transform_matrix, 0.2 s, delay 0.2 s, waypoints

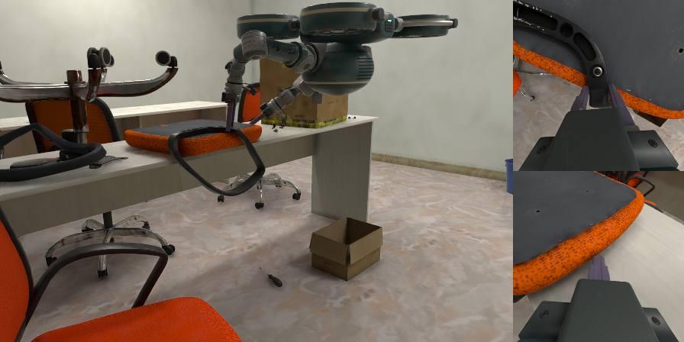R 412 119 797, 53 61 -59, 76 -65 1, 0. L 226 371 840, 12 8 -99, 63 -78 2, 37. Camera -1031 1351 1075, 72 -64 -25, -67 -74 -1
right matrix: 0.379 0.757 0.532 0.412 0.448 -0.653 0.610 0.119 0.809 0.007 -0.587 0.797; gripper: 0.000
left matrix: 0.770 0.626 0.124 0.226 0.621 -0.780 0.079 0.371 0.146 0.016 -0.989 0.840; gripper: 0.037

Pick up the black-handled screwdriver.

right matrix: 0.371 0.764 0.529 0.411 0.438 -0.646 0.625 0.133 0.819 0.000 -0.574 0.800
left matrix: 0.771 0.624 0.125 0.226 0.616 -0.781 0.104 0.380 0.163 -0.003 -0.987 0.844; gripper: 0.000
